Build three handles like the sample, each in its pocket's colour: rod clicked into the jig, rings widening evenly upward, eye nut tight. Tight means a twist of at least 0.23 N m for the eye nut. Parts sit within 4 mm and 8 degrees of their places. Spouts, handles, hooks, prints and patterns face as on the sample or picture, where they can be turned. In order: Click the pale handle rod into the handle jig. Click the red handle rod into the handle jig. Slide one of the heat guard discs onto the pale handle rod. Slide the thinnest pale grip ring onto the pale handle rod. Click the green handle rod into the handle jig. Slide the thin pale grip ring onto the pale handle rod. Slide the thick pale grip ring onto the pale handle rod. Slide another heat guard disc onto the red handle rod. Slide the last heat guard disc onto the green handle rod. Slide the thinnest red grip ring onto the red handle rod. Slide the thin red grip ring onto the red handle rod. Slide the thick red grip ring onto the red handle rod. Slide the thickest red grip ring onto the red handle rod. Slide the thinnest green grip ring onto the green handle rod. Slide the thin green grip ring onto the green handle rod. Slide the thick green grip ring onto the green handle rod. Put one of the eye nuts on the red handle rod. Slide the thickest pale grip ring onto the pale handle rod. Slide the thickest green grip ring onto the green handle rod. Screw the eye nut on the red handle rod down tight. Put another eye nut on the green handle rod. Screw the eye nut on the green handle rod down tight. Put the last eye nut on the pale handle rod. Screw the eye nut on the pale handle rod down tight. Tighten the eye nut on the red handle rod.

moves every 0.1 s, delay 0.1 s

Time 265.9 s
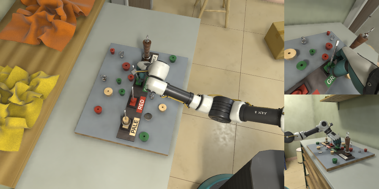C559 R499773436475597494473499596006t515532624i515561625m507545563r490543556l478541551e588748380

R507502500497500511500
R507503501496500511500
R504502501
R503501500499500503500
R501499499
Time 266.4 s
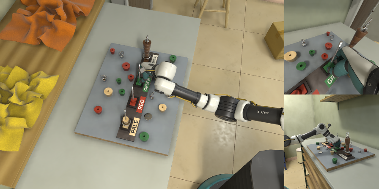C559 R501775437461592489473500596006t515532624i515561625m507545563r490543556l478541551e597754384

hold
hold
hold
Rt501507498i501493498
Rt499500500i500499500
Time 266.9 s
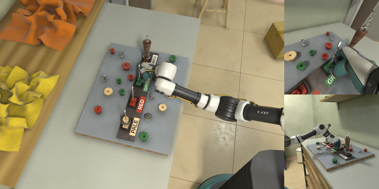C559 R501775437461591489473500596006t515532624i515561625m507545563r490543556l478541551e597754384

Rt500498500i500502500
Rt500498500i500502500
hold
hold
R502496499m500499503r500498502l500499501
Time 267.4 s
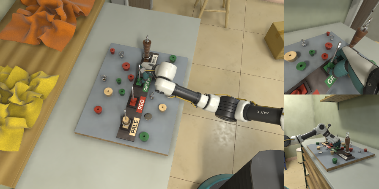C559 R501775437461591489473500596010t515529624i515564626m507545563r490543556l478541551e597754384

R502494499m500500504r500499504l500499503
R502492500m500498505r500497505l501497504
R501491500m499499506r500499506l501499505
R501492499m499501504
Rm500501504r500501503l500500502
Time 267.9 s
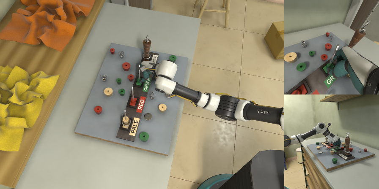C559 R501773437461591489473500596009t515529624i515564626m506543570r490540562l479539556e597753384

Rm500499503r500500502l500500502
Rm500499503r500500502
Rt500505500i500494500m500500502l500500502
hold
Rt500505500i500494500
Rt500504500
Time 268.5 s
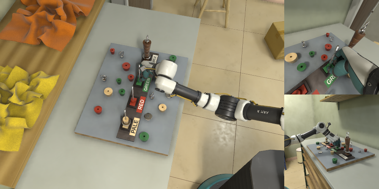C559 R501772437461591489473500596003t515533624i516559626m506543574r490541566l478539560e597753384

Rt501508498i502490497m500500499l501500499
Rt500502500i500499500m499500500l501500500
R501499499i500502500m500500501
R501501499m500500501
R501505499
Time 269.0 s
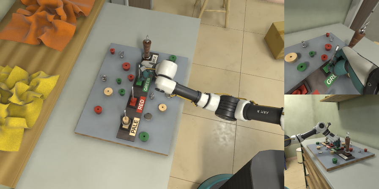C559 R501772437461591489473500596000t515536624i516556626m506543574r490541566l479539559e597753384

R500507499
R500510498
R499513498
R499515498t499501500
R499516499i499501501
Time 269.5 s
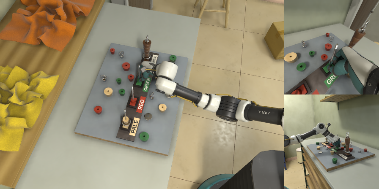C559 R502773437460591490473499596000t516536624i516556625m506543575r490541566l479539559e597753384

R498517499
hold
hold
R499510498t499501500i500496500
R499504498t500504499i501497499m500500499
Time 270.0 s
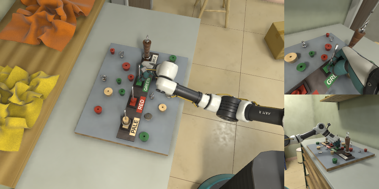C559 R501773437459591490473499596000t516536625i516555626m506543575r490541566l479539559e597753384

R499500498t500507498i501494498m500500497r500500497l500500498
R500497498
R500495498t501509498i501494498m500500497r500500497l500500497
R500493498m500500497r500500497
R501491498t501508498m500500497r500500497l501501498
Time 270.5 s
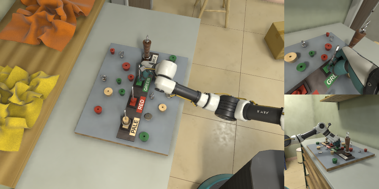C559 R501773437461592489473500596000t515537625i516554626m506544571r490541562l479539557e597753384

R501489498m500500497r500500497l501501498
R501490499
R501490499m500500497r500501498l500501498
hold
hold
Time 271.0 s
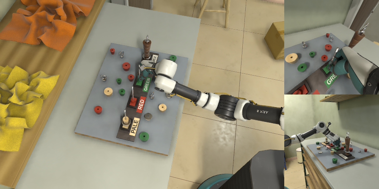C559 R501771437461591489473500596000t514537625i516554626m506544566r490541559l479541553e597753385

R502493499
Rt504507498m500501499
hold
R501498499t502504499i501497499
R501497499t499500500i500499500m500499501
R505496500500501501500t499498500i499502500
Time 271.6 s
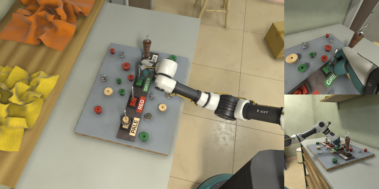C559 R501770437461591489473500596000t514537625i517554626m506545565r491541558l479541553e597753385

R513495502499502502500t500496500i499504500
R526500506499504504500t500499500i500501500
R540504511499506506500t500493500i499508500m500500502r500500502l500500502
R548506514498507506500t501483500i499519500m500501504r500499504l500499504
R551503515498507506500t501485500m500501504r500499504
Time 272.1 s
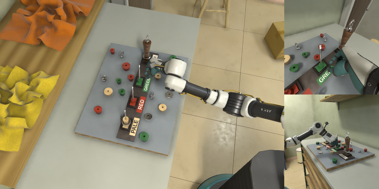C559 R512770440454588491480499598006t514531625i516560626m506544567r491541560l479541554e608756391

R542502511499506505500m500501503r500499505l500499504
R529504505499504504500m500500502r499500502
R514503501499502502500m500499504r499500502
R506502500r500500502
hold
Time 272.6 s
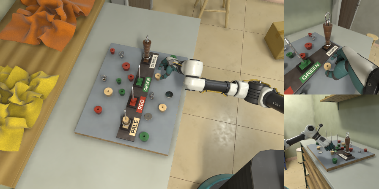C559 R528772445448585493488500599027t514518625i515576626m506544573r490540565l478539559e632754405

hold
hold
hold
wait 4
R497505499501501501500
R495512499
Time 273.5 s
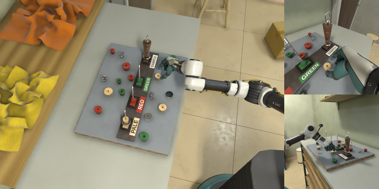C559 R528773445448585493488500599027t515518625i515576626m506544574r490540566l478539559e633754405

R494516498
R494515498t501506500i500494500
R496511498
R499506499t500506500i500493500
R501501499t500506500i500493500
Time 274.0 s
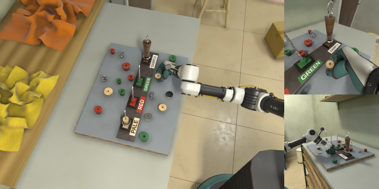C559 R525780445447585494488500599019t515523625i515571626m506544574r490540566l478539559e629759400

Rt500505500i500493500
Rt500506500i500493500
Rt500505498i500495498r500500499
Rt500509497i501491497m500500497r500500497l501500498
Rt501510497i502490497
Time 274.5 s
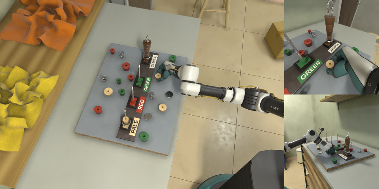C559 R525781445447585494488500599014t515526625i515566626m506544574r490540566l478539559e629759399

Rt501510498m500500497r500500497l501500497
R500494498500499500500m500500497r500500497
R499487495m500500497r500500497l500500498
R495477487500498500500m500500497r500500497l500500498
R489470475500497500500
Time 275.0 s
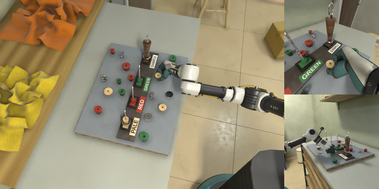C559 R524778444447585494487500599013t515527624i516566626m507544569r491540561l479539555e629759400

R484467463500497500500m500500497r500500497l500501498
R481468455500497500500
R479470453500497500500m500500497r499501498l500501498
R478471452500496500500
R477471452500496500500m500501498r500501499l500501499
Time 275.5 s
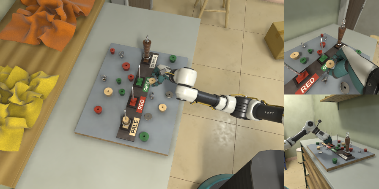C559 R516763424448585491482500598013t515527624i516566626m507544565r490540557l479541552e616762390

R477471453500495500500
R476469454500495500500m500501499r500501499l500501499
R476469455500494500500
R474469456500494500500
R473471457500493500500t502510498r500502499
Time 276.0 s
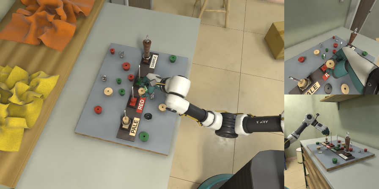C559 R503749401449585486474500596014t515527624i516566626m507545563r490542556l478542551e596761368

R471472457500493501500
R471476459500493501500
R474482464500494501500
R480490473
R489496484500499500500
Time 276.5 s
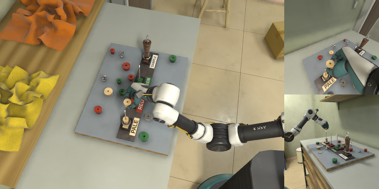C559 R489738381450585481463500593013t516527624i516566626m507545563r490543555l478542551e581751350

R496498493
hold
hold
hold
hold
R501502499
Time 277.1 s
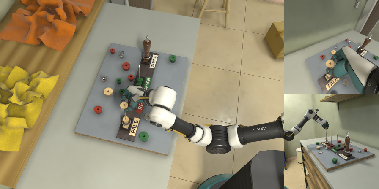C559 R487738378450585480463500593013t516527624i516566626m507545563r490543555l478542551e580749347

R501506498
R501509498
R501509499
R501509499
R501511499
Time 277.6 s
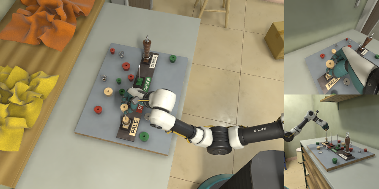C559 R487742378450585480463500593013t516527624i516566626m507545563r490543555l478542551e581751347

R502518499
R502527499
R501534499
R501536499t501507498i501492498
R501530499t500502500i500497500
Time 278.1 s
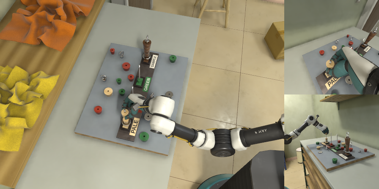C559 R487755378451585480463500593013t516527624i516566626m507545563r490543555l478542551e586757347

R501519499t500499500i500501500
R501508499t500497500i500503500
Rt500495500i500505500
Rt500494500i500507500m500499505r500498504l500498504
Rt500497500i500504500m500500506r500499503l500499503
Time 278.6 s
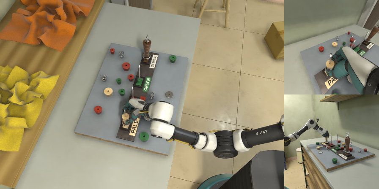C559 R487763378450585480463500593020t515522625i515570626m507545563r490543556l478542551e590760346

Rm500500506r500498506l501498505
Rm500500505l500500503
R504497500m500499505l500500503
R511496503r500500502l500500502
R522499508t500495500i500505500r500500502
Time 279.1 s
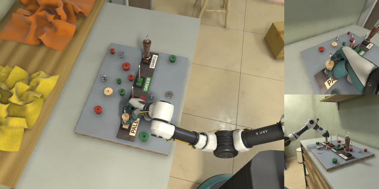C559 R488763379450585480463500593023t515520625i515573626m507544573r490541562l478540557e590761347

R534505514l500500501
R543509518r500500502l500500501
R548511521
R550511522r500500502l501499501
R551510523l501499501
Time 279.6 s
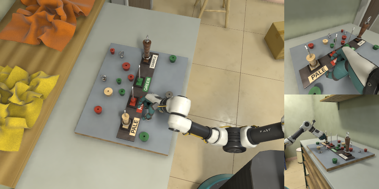C559 R507767387450584480463500593030t515516625i515578626m507544574r490541565l478540559e603770355

R551508524
R549506525
R540505520
R527506513500499499500
R514505506
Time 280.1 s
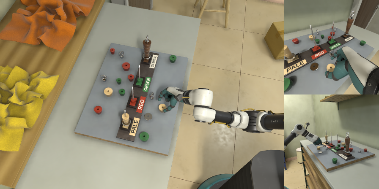C559 R530771399450584480463500593031t515515625i515578626m507544574r490540566l479539560e630774378

R506502502
hold
hold
hold
hold
R497505498
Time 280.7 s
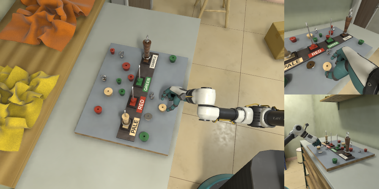C559 R532773401451585480462500593031t515515625i515578626m507544574r490540566l479539560e636772384

R494512498500501500500
R493517497
R495516497t500505500i500494500
R497512497
R499506498t500505500i500493500
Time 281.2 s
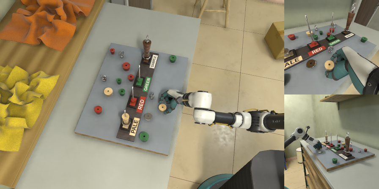C559 R529779400451585480463500593027t515518625i515575626m507544574r490540566l479539560e635774379

R500502499t500505500i500493500
Rt500504500i500493500
Rt500504500i500493500
Rt500503499i500495498
Rt500508498i500492497m500500498r500500498l500500498
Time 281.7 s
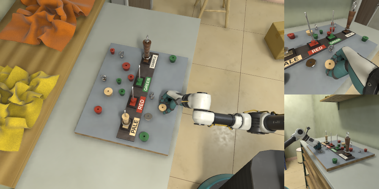C559 R529781400451585480463500593019t515522625i515567627m507544574r490540566l479539560e635775378

Rt500510498i501491497m500500497r500500497
Rt501510498m500500497l501500497
R499494498m500500497r500500497
R495487496m500500497r499500497l501501497
R487478492m500500497
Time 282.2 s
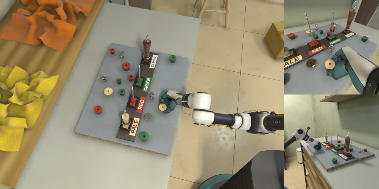C559 R529780400451585480463500593018t515523624i515567625m507544570r491540562l479539556e635775377

R477469487m500500497r500500497l500500498
R469462483m500500497l500500498
R465458480m500500497r500501497l500500498
R465457480
R465456480m500501498r500501498l500501498
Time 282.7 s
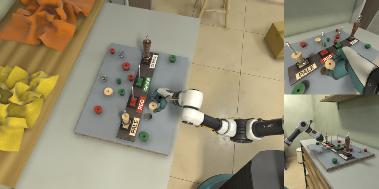C559 R515764392451585480463500593018t515523624i515567625m507544565r490541558l479540553e614773367

R466455481
R466455482
R465458482m500500499r499501499l500501499
R463463481
R466473482
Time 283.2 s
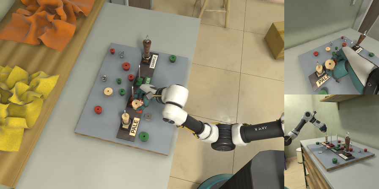C559 R497743383451585480463500593018t515523624i515567625m507545563r490542556l478541551e588758353

R474487486
R485497491
R494499496
hold
hold
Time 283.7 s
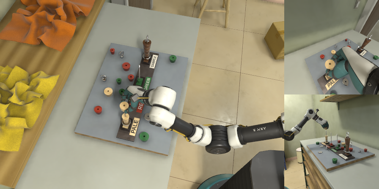C559 R487738378451585480463500593018t515523624i515567625m507545563r490542556l478542551e580749347

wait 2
R501502499
R501506499
R501509500
R501509499
R501510499
